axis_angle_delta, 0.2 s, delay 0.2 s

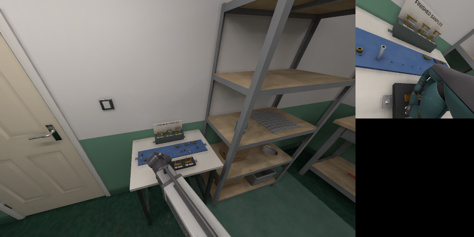R 571 327 39, 1 0 -100, 96 -27 1, 0, tips 18 36 104, 19 58 104, 7 32 70, -8 28 64, -17 31 57. Base. Camera 43 180 783, 84 8 -53, 9 -100 0

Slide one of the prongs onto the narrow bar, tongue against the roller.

position: 0.1 0.0 -1.1; rotation: 0.02 0.00 1.00 12.1; gripper: 0.0; thumb: 0.1 0.3 -0.2; index: 0.1 -0.5 -0.3; middle: 0.0 0.0 0.1; ring: 0.0 0.0 -0.1; little: 0.1 0.0 0.1
